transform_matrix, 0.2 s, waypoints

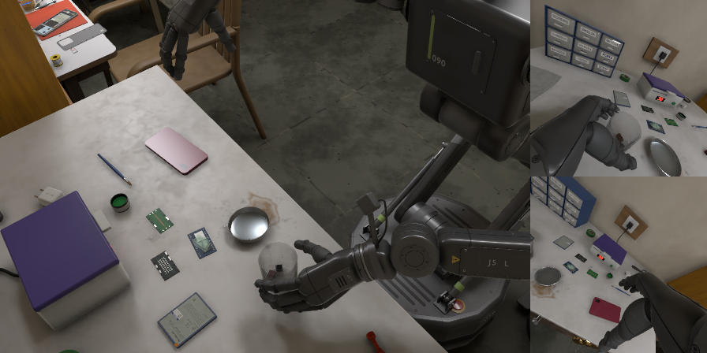R 540 -223 251, 0 0 -100, 100 0 0, 96, tips 15 -12 123, 21 106 124, 4 106 125, -13 107 122, -28 104 102. L 626 112 53, 22 -84 -50, -97 -26 0, 86, tips 15 4 124, 21 -97 126, 5 -98 125, -12 -98 122, -28 -98 105. Camera 851 494 784, -33 -58 -75, -81 58 -9
right matrix: 0.001 1.000 -0.003 0.540 1.000 -0.001 0.000 -0.223 0.000 -0.003 -1.000 0.251; gripper: 0.096; thumb: 0.015 -0.012 0.123; index: 0.021 0.106 0.124; middle: 0.004 0.106 0.125; ring: -0.013 0.107 0.122; little: -0.028 0.104 0.102
left matrix: 0.124 -0.967 0.223 0.626 -0.486 -0.255 -0.836 0.112 0.865 -0.004 -0.501 0.053; gripper: 0.086; thumb: 0.015 0.004 0.124; index: 0.021 -0.097 0.126; middle: 0.005 -0.098 0.125; ring: -0.012 -0.098 0.122; little: -0.028 -0.098 0.105

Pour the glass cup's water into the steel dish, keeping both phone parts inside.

right matrix: 0.001 1.000 -0.002 0.539 1.000 -0.001 0.000 -0.222 0.000 -0.002 -1.000 0.251
left matrix: 0.124 -0.967 0.222 0.621 -0.485 -0.254 -0.836 0.131 0.865 -0.004 -0.501 0.068; gripper: 0.087; thumb: 0.015 0.004 0.125; index: 0.021 -0.098 0.126; middle: 0.004 -0.098 0.125
